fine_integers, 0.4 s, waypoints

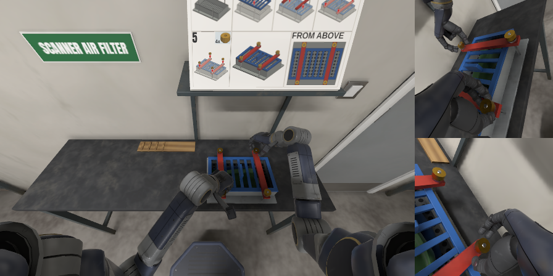R 544 -241 97, 0 1 -100, 88 48 0, 41, tips 15 19 124, 24 74 125, 6 75 125, -10 41 66, -22 39 59. L 336 -61 98, -1 1 -100, -71 70 1, 17, tips 17 -29 124, 25 -63 125, 5 -60 125, -10 -43 56, -22 -42 51. Base. Head 0 49. Camera 111 -1 685, 66 0 -75, 0 -100 0
54353,-24087,9692,-15983,-26978,-88,4089,1454,1873,12398,2377,7447,12528,566,7477,12473,-979,4054,6567,-2153,3934,5944,33636,-6114,9772,12075,-28964,-133,1682,1746,-2939,12413,2484,-6274,12540,481,-5967,12464,-1007,-4257,5577,-2195,-4197,5067,0,0,0,10,8496

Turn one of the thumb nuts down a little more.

54434,-24136,9678,-15852,-27106,-87,4129,1443,1909,12399,2446,7465,12526,571,7578,12485,-981,4052,6575,-2132,3937,5953,33585,-6145,9762,9807,-29814,-161,0,846,-6138,11013,2109,-4409,11778,539,-4792,11891,-961,-4140,5698,-2145,-4170,5085,-14,2,-5,4,8494
